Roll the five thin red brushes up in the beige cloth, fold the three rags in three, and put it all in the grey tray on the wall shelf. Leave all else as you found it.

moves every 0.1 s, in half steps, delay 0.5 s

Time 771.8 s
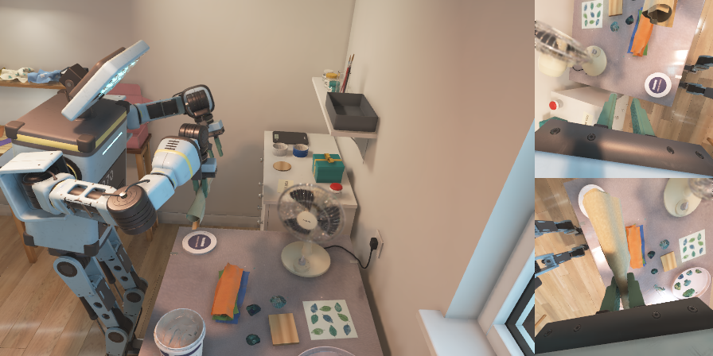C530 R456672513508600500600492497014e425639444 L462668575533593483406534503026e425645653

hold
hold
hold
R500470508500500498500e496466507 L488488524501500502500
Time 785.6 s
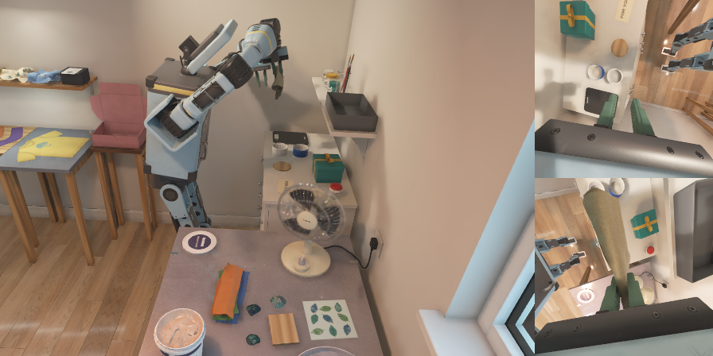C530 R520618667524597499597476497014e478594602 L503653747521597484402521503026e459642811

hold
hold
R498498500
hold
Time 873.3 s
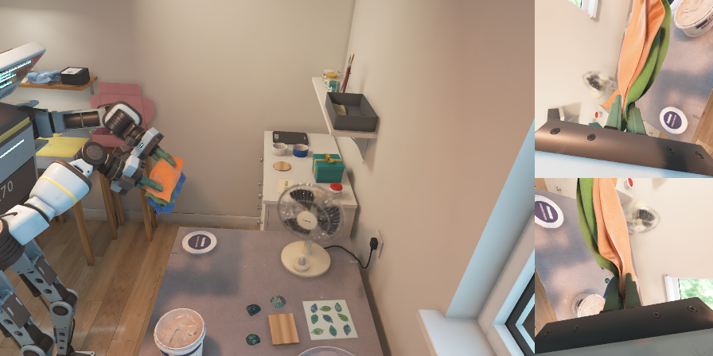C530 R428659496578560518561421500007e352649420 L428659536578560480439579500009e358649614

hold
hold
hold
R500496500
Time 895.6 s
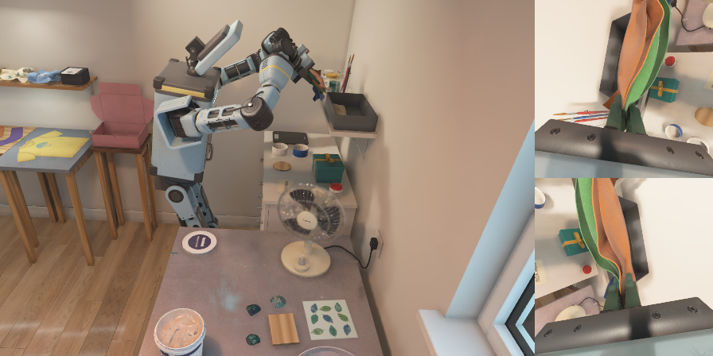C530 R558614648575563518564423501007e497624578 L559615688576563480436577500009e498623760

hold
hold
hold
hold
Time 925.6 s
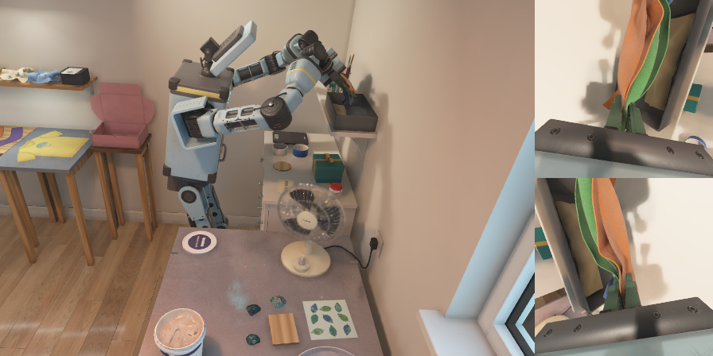C530 R593616646574565518566425500007e516625584 L593617686574565480434575500009e517623750

R527526500500500502500 L527524500500500502500
R525528500500502502500 L524528502499500504500
R522528501 L522528501
R518526500501500502500 L519526498500500502500
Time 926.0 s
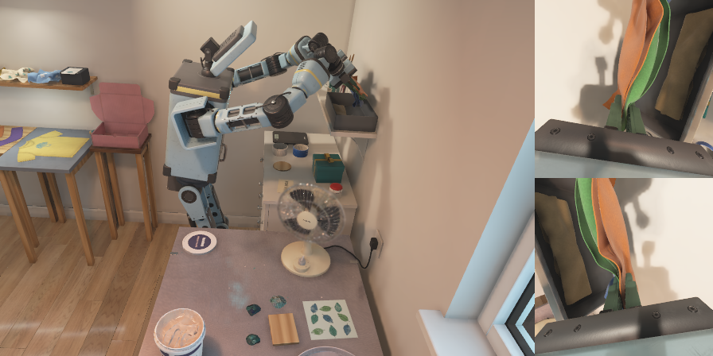C530 R602618645573566518567426500007e517625590 L603619685573566480433574500009e518623743

R515526499501500504500 L515526499499500504500
R513524499501500504500 L513524499501500504500
R510524500499500504500 L510524500501500504500
R508524500499500504500 L508524500501500504500
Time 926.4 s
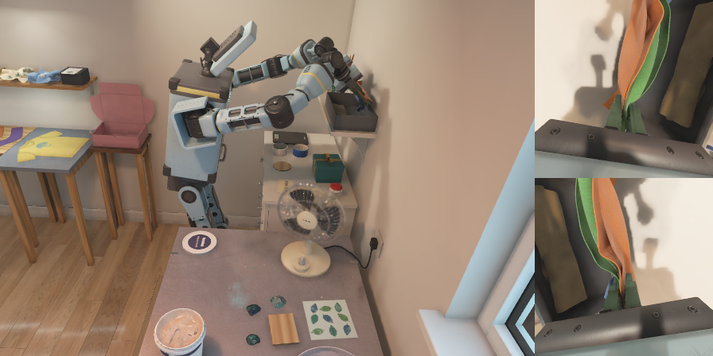C530 R608624645572567518569427500007e519627592 L609625686571568480431572500009e519625740

R506522499499500504500 L506524499499500506500
R506522499501500504500 L506522499499500506500
R504514499
R502504500500500502500 L500504500
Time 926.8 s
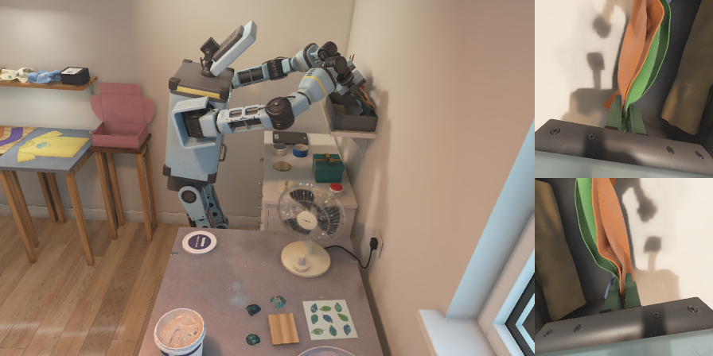C530 R611629645569570518571429500007e520629594 L612630685569569480429571500009e519627738

hold
L500500502
hold
R500502498
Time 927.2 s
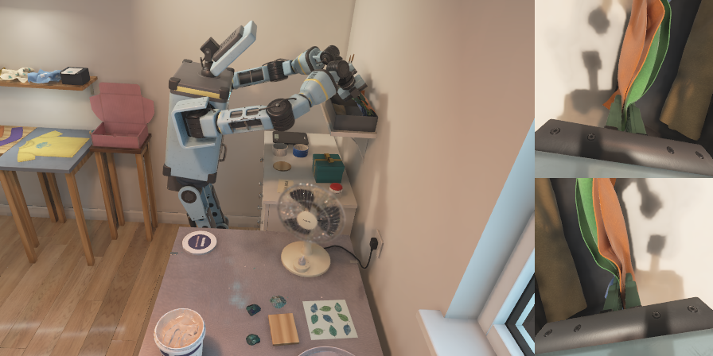C530 R612634645567572518573432500007e520631595 L613635685567572480427568500009e520629737

hold
hold
hold
hold
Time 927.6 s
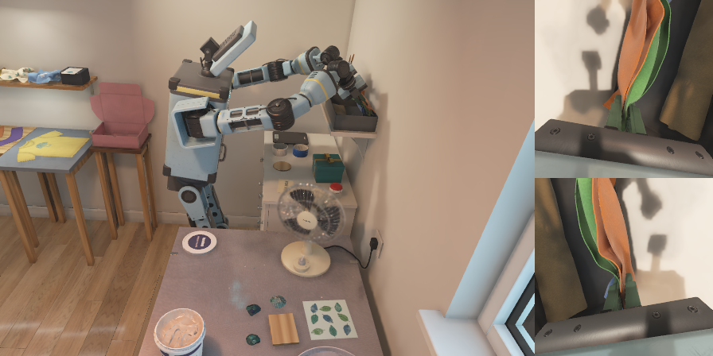C530 R612633646567572518573432500007e520630595 L613635686567572480427568500009e520629737

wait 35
L500502500
R504510499500500502500 L504510501501500502500
R508518500499500504500 L508518500501500504500
R510524500501500504500 L509522498501500504500
R508520500501500504500 L508522500499500504500
R504518501501500506500 L504520501499500506500
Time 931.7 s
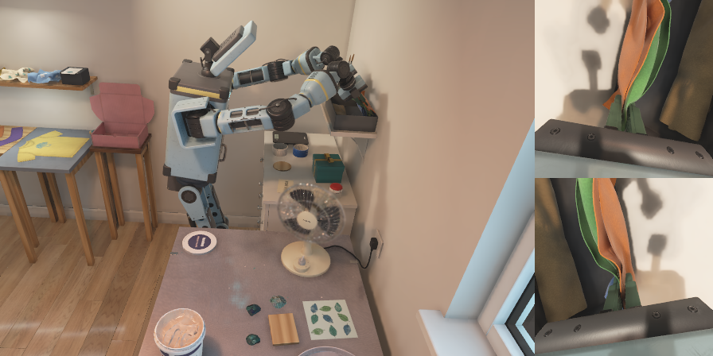C530 R612634645567572518573432500007e520631595 L613635685567572480427568500009e520629737

R500516502501500506500 L500518500500500508500
R496516499501500506500 L496516499500500508500
R497516497499500506500 L496514499501500506500
R496514499498500508500 L494514501501500506500
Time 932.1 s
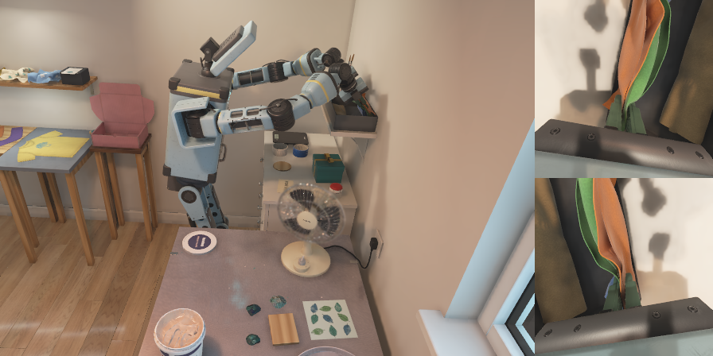C530 R614638645565574518575434500007e521632597 L614638685565573480425566500009e520630735

R493514502500500508500 L494512501501500506500
R491512502501500506500 L493512502501500506500
R492512500501500506500 L492512500501500506500
R492512498501500506500 L490512500500500508500
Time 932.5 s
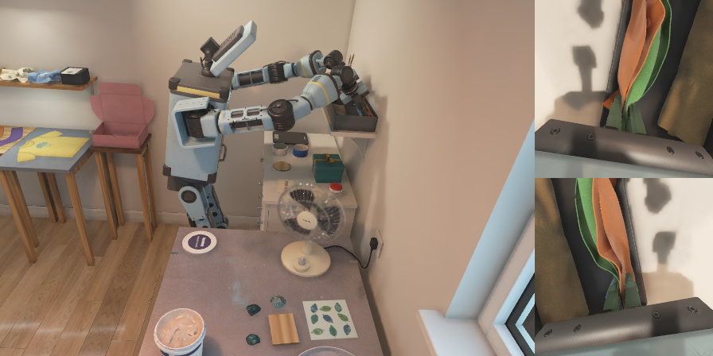C530 R614641645562577519578437500007e521633598 L614642685561576480422563500009e520631733

R492512500501500506500 L490510500500500508500
R490512500500502508500 L490510500500500508500
R488512499500500508500 L488512499500500508500
R487512501500500510500 L487514501500500510500
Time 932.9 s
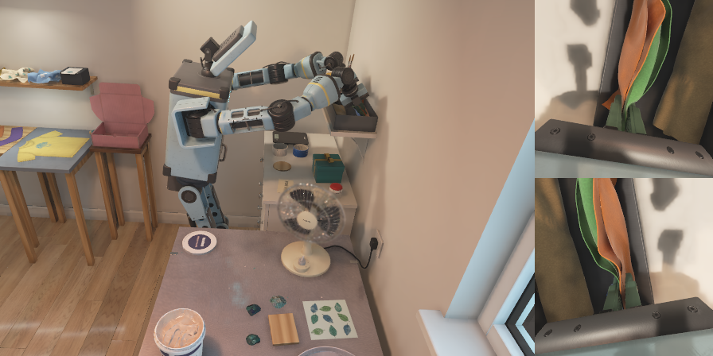C530 R612644646558580518581441500007e521633598 L613645686558579480419559500009e520631733

R488512499500500510500 L487512501500500510500
L492508500
R496502499
hold
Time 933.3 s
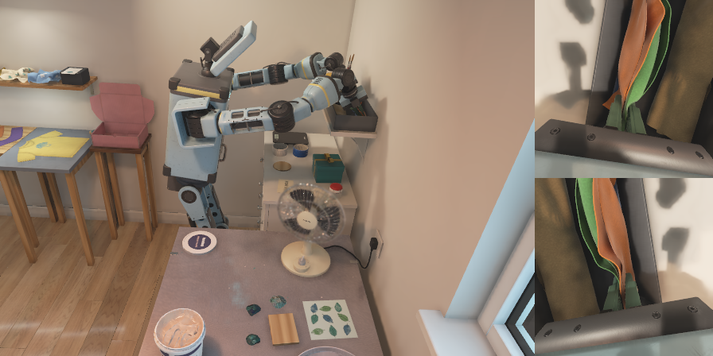C530 R611646645553583518584446500007e521634598 L611647685553582480416554500009e520632732

hold
hold
hold
hold
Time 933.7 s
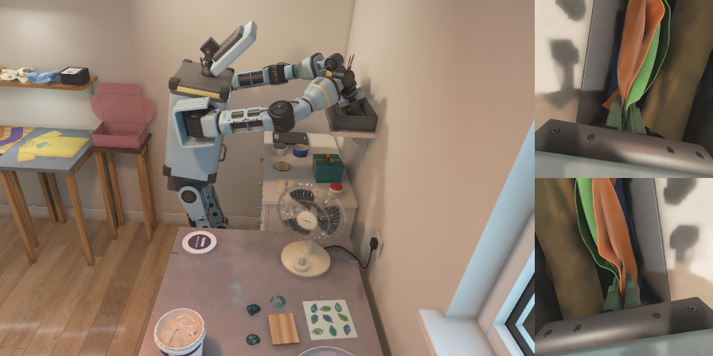C530 R609648645549585518586450500007e522634599 L609649685549585480414550500009e521632732

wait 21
R500500500500500500520 L500500500500500500518
hold
hold
hold
hold
hold
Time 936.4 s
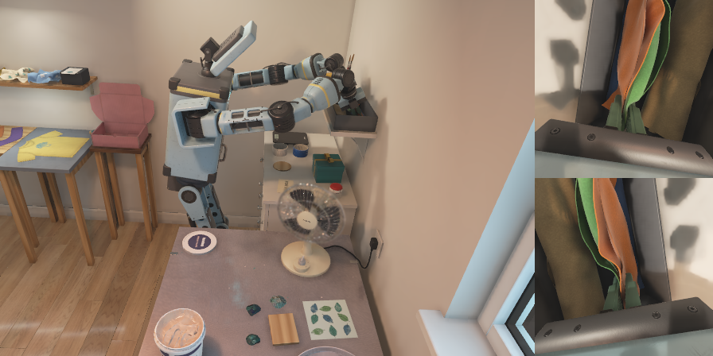C530 R608648645549585518586450500016e522634598 L609649685549585480414550500011e521632732

hold
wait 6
L502502500
hold
hold
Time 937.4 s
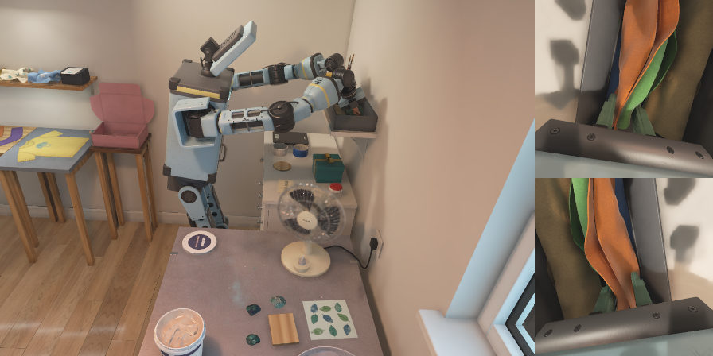C530 R608648645549585518586450500027e522634598 L609649685549585480414550500027e521632732

hold
R496494499 L496492499
R492486500 L492484500
R490480500 L490480500
R489482501 L488482499
R490484500 L490482500
R492484500 L491482502
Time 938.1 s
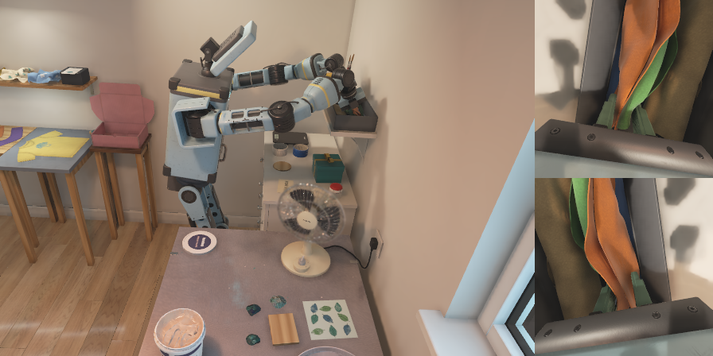C530 R608648645549585518587450500027e522634598 L609649685549585480414550500027e521632732

R492482500 L491484502
R489482501 L489484501
R490482500 L490482500
R490482500 L490482500
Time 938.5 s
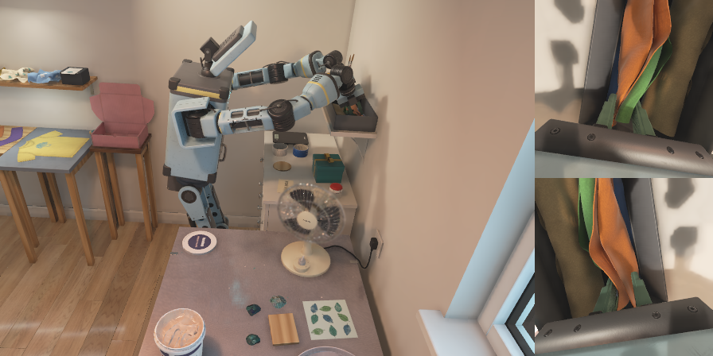C530 R606644645549585518586450500027e521632597 L607645685549585480414550500027e520630733

R490482500 L490482498
R490482500 L490480500
R485474501 L485474501
R481464502 L482466500
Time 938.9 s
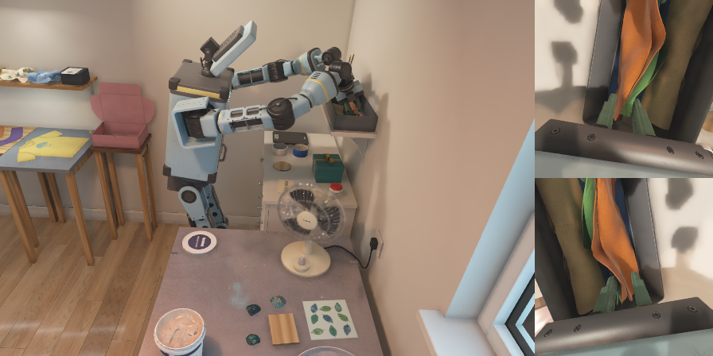C530 R604640645549585518586450500027e520630597 L605641686549585480414550500027e520628735

R479460501 L477460501
R479460501 L478460499
R479460501 L479462501
R482464500 L482464500
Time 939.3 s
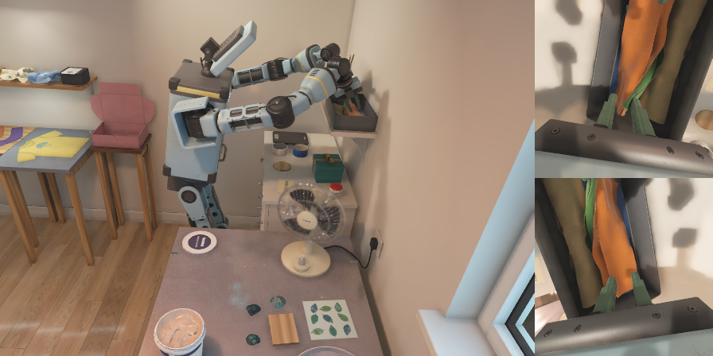C530 R601636645549585518586450500027e520628596 L602637685549585480414550500027e519626735

R488478499 L490478500
L496492499
hold
hold
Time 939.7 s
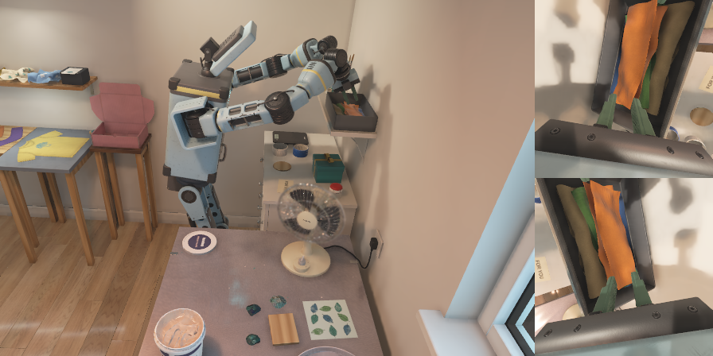C530 R597627645549585518586450500027e518623596 L597628685549585480414550500027e518622736

R475486502501500496540 L475486500501500496540
R450474502500500490540 L451474500500500490540e502510550
R436468499499500487540 L437468503499500487540
R438470499501500488540 L438472501499500487540
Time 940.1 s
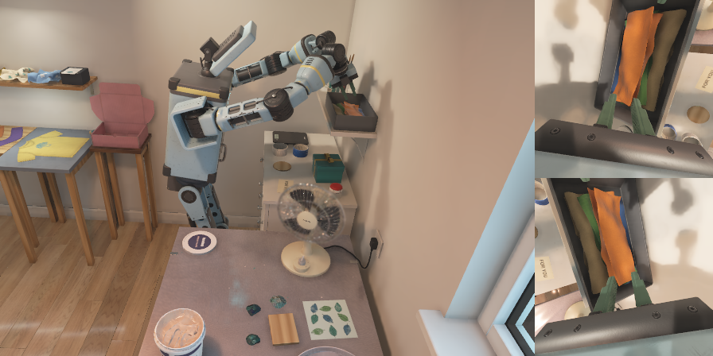C530 R595625645549585518587450500027e518622596 L596625685549585480414550500027e517620735

R442470500501500488540 L440470500501500488540
R447474499500500490535 L447474499500500490540
R465484500499500494500 L467484500499500494535
R487494501 L487494501
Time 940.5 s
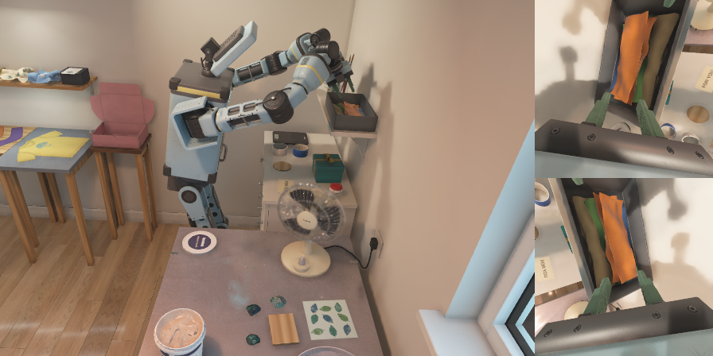C530 R587620645554582518583445500061e516622589 L588621685554582480417555500061e517621744

hold
hold
hold
hold
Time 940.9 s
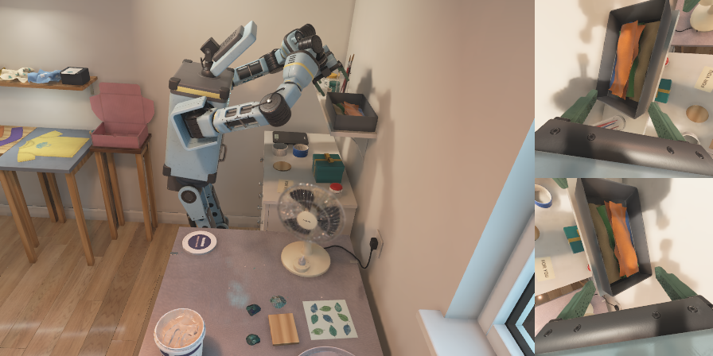C530 R576615645561577518578438500110e514621582 L577616685561577480422562500104e516620751

hold
hold
hold
hold
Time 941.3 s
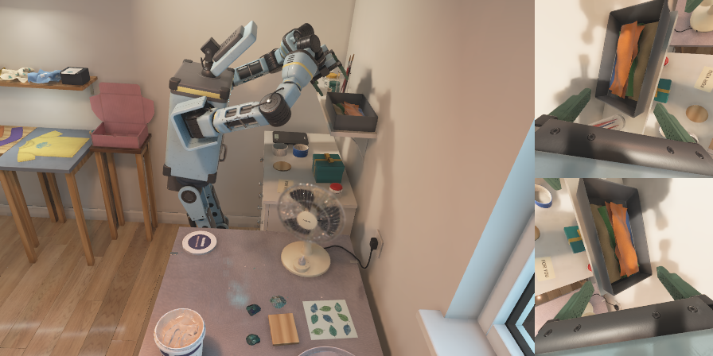C530 R576615645561577518579438500110e514621582 L577616685561577480421562500110e516620751

hold
B496500500
B485500500
B469500500
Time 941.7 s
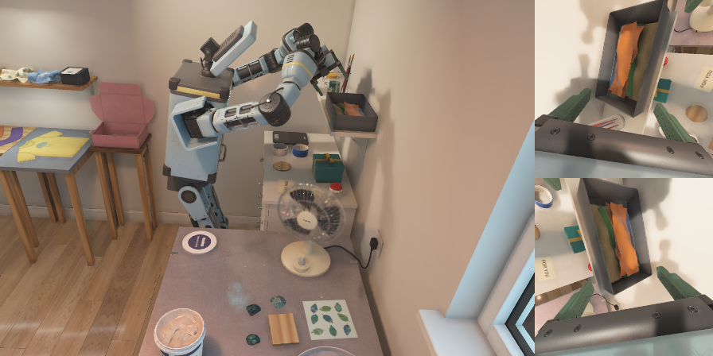C530 R576615645561577518579438500110e514621582 L577616685561577480421562500110e516620751

B455500500
B446500500
B444500501
B448500501
B458500500
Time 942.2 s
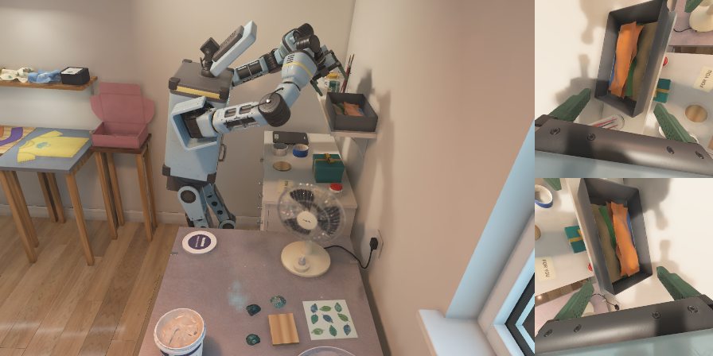C530 R574616645560578518579439500110e508621582 L575617685560578480421561500110e510620750

B472500500
hold
hold
hold
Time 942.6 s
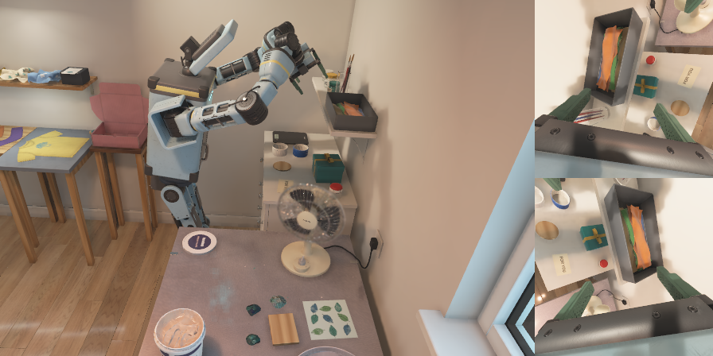C530 R548614645561577518578438500110e485621582 L549615685561577480422562500110e486620750

hold
hold
hold
hold
